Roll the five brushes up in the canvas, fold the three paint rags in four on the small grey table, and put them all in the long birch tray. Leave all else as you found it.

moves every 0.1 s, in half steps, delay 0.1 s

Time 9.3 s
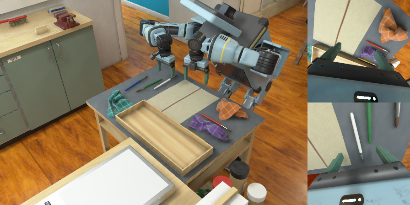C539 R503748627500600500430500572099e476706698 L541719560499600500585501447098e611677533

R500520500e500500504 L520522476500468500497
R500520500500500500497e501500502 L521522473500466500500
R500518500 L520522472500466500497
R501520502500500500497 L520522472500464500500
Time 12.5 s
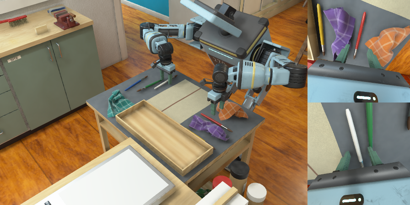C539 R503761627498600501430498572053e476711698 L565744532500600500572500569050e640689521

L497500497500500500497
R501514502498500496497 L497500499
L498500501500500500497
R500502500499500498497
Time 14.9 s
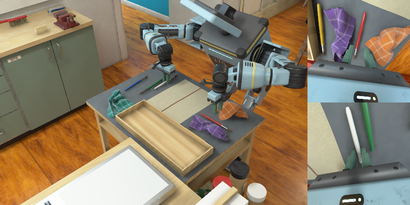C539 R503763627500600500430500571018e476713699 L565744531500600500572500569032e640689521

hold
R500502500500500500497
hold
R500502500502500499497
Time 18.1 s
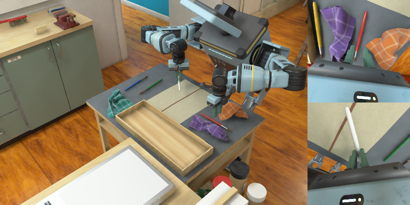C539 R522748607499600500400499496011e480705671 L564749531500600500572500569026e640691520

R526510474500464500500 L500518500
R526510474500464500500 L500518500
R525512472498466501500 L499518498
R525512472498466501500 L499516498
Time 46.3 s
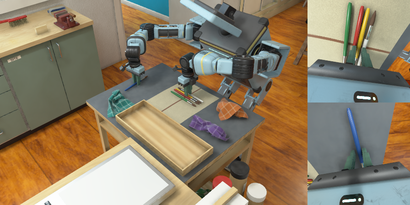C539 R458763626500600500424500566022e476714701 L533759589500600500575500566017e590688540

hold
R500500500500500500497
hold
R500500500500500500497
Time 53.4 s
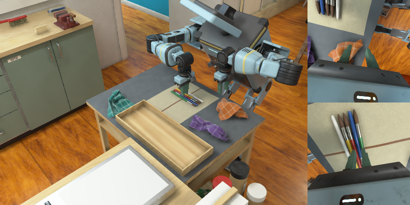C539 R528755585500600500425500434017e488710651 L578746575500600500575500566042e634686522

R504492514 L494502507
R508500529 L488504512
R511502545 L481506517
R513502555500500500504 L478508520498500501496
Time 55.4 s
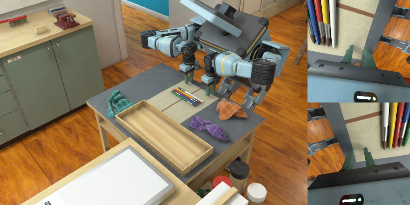C539 R537760620499600500425500434031e479713671 L564760588500600500575500566032e609688528

L500500500
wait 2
R497504497 L497504497
R496508495 L496508495
R496510495 L496510495
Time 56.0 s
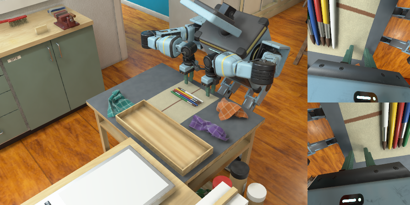C539 R536760620499600500425500434031e479713671 L564760588500600500575500566032e609688528

R496510495 L494510496
R497510499 L497508497
R498508501 L499508498
R500506500 L500506500
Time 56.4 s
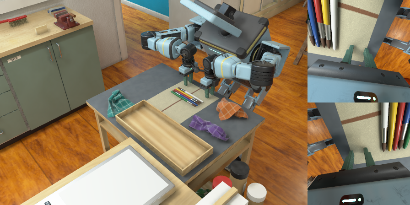C539 R536762619500600500425500434031e479715671 L563763587500600500575500566032e609690528

L500504500
R500502500 L500502500
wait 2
R500502500500500500497 L500502500500500500497
hold
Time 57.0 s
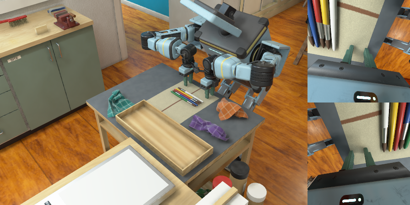C539 R536763619499600500425499434031e479715671 L563763587500600500575500566032e608690528

R500502500500500500497 L500502500500500500497
hold
R500502500500500500497 L500502500500502500497
hold
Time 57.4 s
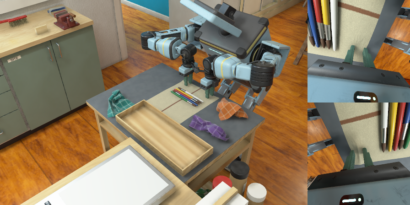C539 R536763619499600500425499434025e479715671 L563763587500600500575500566026e608690528

R500502500501500497497 L500502500500500500497
hold
R500502500500500500497 L500502500500500500497
hold
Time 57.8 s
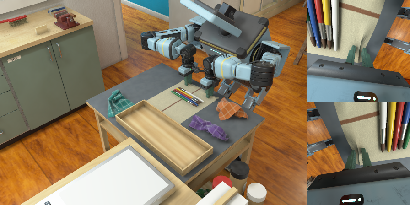C539 R535763619500600500425500434019e479715672 L563763587499600500575501566020e608690528

R500502500500500500497 L500502500500500500497
hold
R501502502500500500497 L500502500499500498497
hold
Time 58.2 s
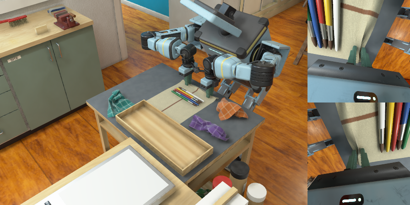C539 R535763619500600500425499434013e479715672 L563763587499600500575501566014e608690528

R500502500502500499497 L500502500502500499497
hold
R500502500500500500497 L500502500500500500497
hold
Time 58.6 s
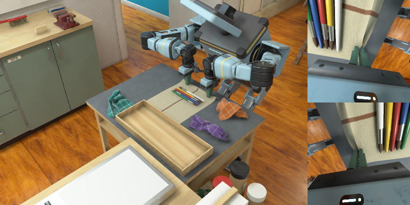C539 R535763619500600500425500434004e479715672 L563763587500600500575500566007e609690528

hold
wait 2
R500502500500500500506
hold
hold
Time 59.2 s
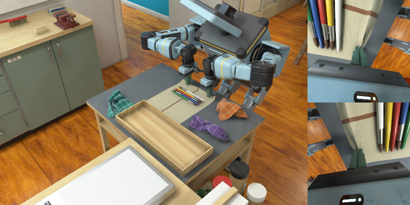C539 R536763619499600500425499434002e479715672 L563763587500600500575500566002e608690528

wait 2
R497496497 L499496498
R494488496 L497488497
R492480492 L494480496
R492478491 L493478494
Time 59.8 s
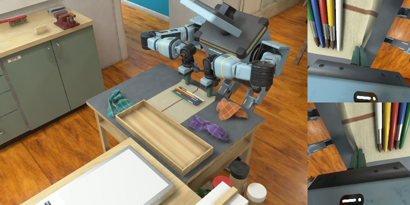C539 R535762619500600500425499434002e479714672 L563762587500600500575500566002e609690528

R490480491 L492480492e507488501
R490480491e501482502 L490480491e506486504
R490480491 L490480491
R490480491 L490480491
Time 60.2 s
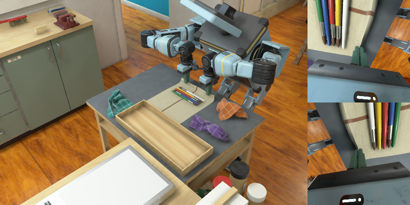C539 R533757617500600500425499434002e479711672 L561757585500600500575500566002e610687528

R489482490 L487482490
R486484489502500499500 L486484489
R484488487503500497500 L486488489503500497500
R484490487506500493500 L484490487506500493500
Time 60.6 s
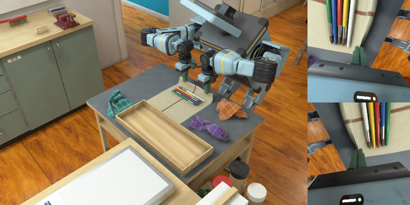C539 R530753615500600500425500434002e479709672 L558753583500600500575500566002e611686528

R483492486509500490500 L480492485509500490500
R482492484510500487500 L480492485510500487500
R482492484511500486500 L482492484511500486500
R482494484511500486500 L483494486511500486500
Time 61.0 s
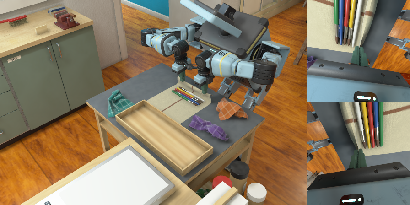C539 R527751612507600506425509434002e479710671 L555751580507600506575491565002e610688528

R482500484511500486500 L483500486511500486500
R483504486512500488500 L483504486511500486500
R483508486511500486500 L483506486511500486500
R484508487511500486500e503498492 L484508487511500486500
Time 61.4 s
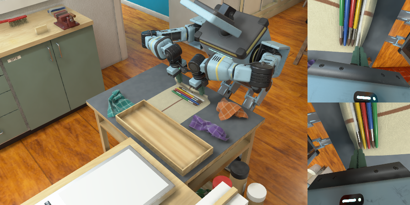C539 R523750608517597515427523436002e480712668 L551751576517597515573477564002e607692528

R484510487511500486500e504490489 L484510487511500486500
R485510487510500487500e504492489 L486510489511500486500
R489512490510500487500 L489512490510500487500
R490510491509500490500 L490510491509500490500
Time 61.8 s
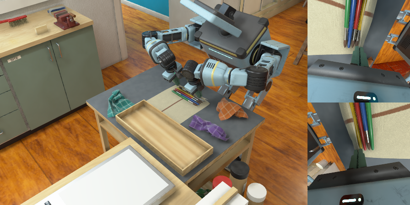C539 R520753605527593524430536438002e481711666 L548753573527593524570464561002e602696529

R492512492509500490500 L491512493509500490500
R492512492509500492500e505500487 L492512492509500490500
R493514494509500492500e505494487 L493514494509500490500
R493510494507500491500e505494487 L494512496507500491500
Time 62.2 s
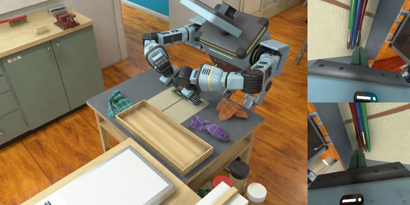C539 R518755604534589530433546441002e482713662 L546755572535589530567454558002e599700530

R494508496506500493500 L494510496506500493500
R495508498505500496500 L494508496505500496500
R497506499503500497500 L497506499503500497500
hold
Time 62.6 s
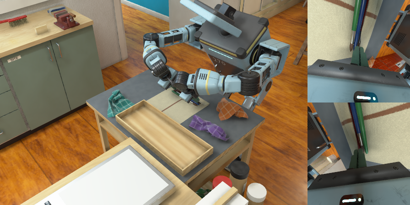C539 R516757603539585535436552444002e483713660 L544757571539585535564448556002e596704531

hold
hold
hold
hold
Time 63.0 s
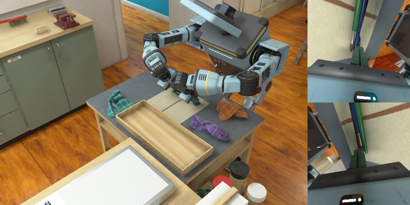C539 R516757603539585535436553444002e483713660 L544758571540585535564447556002e596704531

hold
hold
R498500496 L497500497
R495500493 L493500494
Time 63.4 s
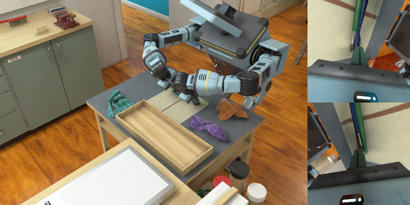C539 R516757603539585535436553444002e483713660 L544758571540585535564447556002e596704532

R492500492 L492500492
R490500491 L490500491
R490500491 L490500491
R490500491e504488489 L490500491
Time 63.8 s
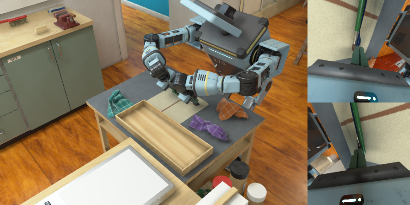C539 R514757601540585535436553444002e484713658 L542757569540585535564447556002e594704532

R491500493e504480494 L491500493e493494503
R491500495500500500514e503484497 L493500494500500500514
Re502492495
R499500498
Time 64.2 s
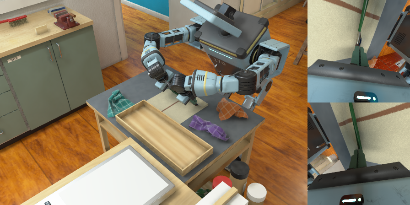C539 R513757599540585535436553444007e485710657 L541757567540585535564447556008e593703533

hold
hold
hold
R497496497497500503505 L497496497497500503505
